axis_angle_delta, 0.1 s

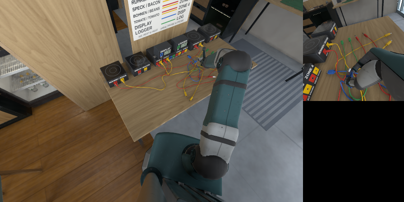R 817 24 906, 55 58 -60, 53 -80 -29, 4, tips 17 33 125, 16 60 126, 6 45 63. Base. Head 16 62. Camera 2 190 1579, 45 13 -88, 27 -96 0

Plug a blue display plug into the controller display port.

position: 1.5 2.3 2.1; rotation: -0.60 -0.46 0.65 10.7; gripper: 0.0; thumb: 0.0 1.1 -0.3; index: 0.2 -1.1 -0.3; middle: 0.0 0.0 0.0
base: 0.0 0.0 0.0
